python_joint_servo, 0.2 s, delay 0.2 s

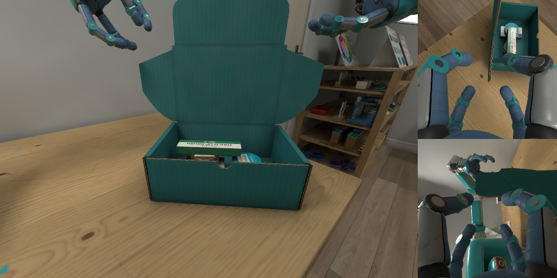R joints 59 58 -40 87 -30 56 -25, 530 -146 286, 5 99 -10, -71 -4 -71, 49, tips 0 -31 123, 32 0 123, 0 31 123, -32 0 123. L joints 76 58 -46 81 -62 79 -90, 543 177 251, 3 -69 -72, -65 -56 51, 53, tips 0 33 123, 33 0 123, 0 -33 123, -34 0 123. Torso joints 363. Base. Head 5 24. Camera 170 7 208, 91 7 -41, 8 -100 0
right.servo_j([1.030, 1.018, -0.692, 1.519, -0.516, 0.973, -0.440])
right.gripper.move(0.049)
right.move_thumb(0.000, -0.031, 0.123)
right.move_index(0.032, 0.000, 0.123)
right.move_middle(0.000, 0.031, 0.123)
right.move_ring(-0.032, 0.000, 0.123)
left.servo_j([1.318, 1.006, -0.796, 1.419, -1.088, 1.383, -1.566])
left.gripper.move(0.053)
left.move_thumb(0.000, 0.033, 0.123)
left.move_index(0.033, 0.000, 0.123)
left.move_middle(0.000, -0.033, 0.123)
left.move_ring(-0.034, 0.000, 0.123)
torso.move(0.363)
base.move(0.000, 0.000, 0.000)
head.move(0.081, 0.420)

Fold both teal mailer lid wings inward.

right.servo_j([1.114, 0.894, -0.755, 1.485, -0.573, 0.916, -0.415])
right.gripper.move(0.037)
right.move_thumb(0.000, -0.025, 0.123)
right.move_index(0.024, 0.000, 0.123)
right.move_middle(0.000, 0.024, 0.123)
right.move_ring(-0.024, 0.000, 0.123)
left.servo_j([1.318, 1.006, -0.798, 1.418, -1.088, 1.382, -1.568])
left.move_thumb(0.000, 0.034, 0.123)
